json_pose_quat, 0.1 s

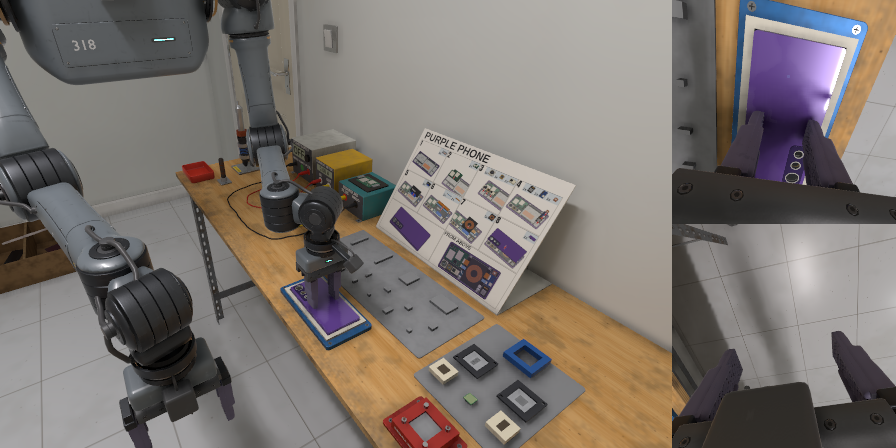R 598 -103 99, 0 0 -100, 0 -100 0, 94. L 411 213 37, 0 0 -100, 1 -100 0, 41. Base. Camera 973 -103 603, -73 45 -52, 53 85 -1
{"right": {"position": [0.598, -0.103, 0.099], "rotation": [0.000, -1.000, 0.000, 0.000], "gripper": 0.094}, "left": {"position": [0.411, 0.213, 0.037], "rotation": [0.001, 1.000, 0.007, -0.001], "gripper": 0.041}, "base": [0.000, 0.000, 0.000]}

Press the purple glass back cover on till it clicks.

{"left": {"gripper": 0.035}}
